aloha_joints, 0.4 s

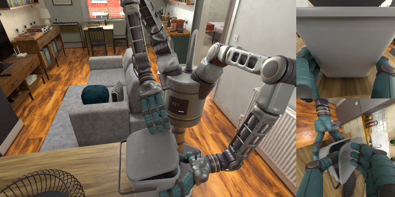R joints -6 26 -1 140 -34 -33 13, 630 53 287, 61 58 -55, 63 8 78, 36, tips 0 -34 232, 37 31 234, 0 31 234, -37 31 234. L joints 26 64 -5 104 -88 -65 92, 716 105 72, 52 -84 -19, -85 -53 0, 202, tips 0 125 228, 37 -114 233, 0 -112 234, -37 -109 235. Torso joints 406. Camera 1170 254 827, -75 -37 -55, -44 90 0
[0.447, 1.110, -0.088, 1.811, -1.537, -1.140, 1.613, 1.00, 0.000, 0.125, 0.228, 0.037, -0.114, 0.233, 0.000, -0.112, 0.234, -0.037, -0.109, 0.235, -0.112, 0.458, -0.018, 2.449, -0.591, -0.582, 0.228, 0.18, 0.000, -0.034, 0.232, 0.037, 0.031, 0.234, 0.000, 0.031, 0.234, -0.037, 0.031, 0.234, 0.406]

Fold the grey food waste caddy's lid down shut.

[0.447, 1.110, -0.087, 1.812, -1.538, -1.143, 1.610, 0.96, 0.000, 0.102, 0.237, 0.037, -0.100, 0.237, 0.000, -0.098, 0.238, -0.037, -0.098, 0.237, -0.135, 0.495, -0.068, 2.464, -0.627, -0.639, 0.089, 0.18, 0.000, -0.034, 0.231, 0.037, 0.031, 0.234, 0.000, 0.031, 0.234, -0.037, 0.031, 0.234, 0.405]
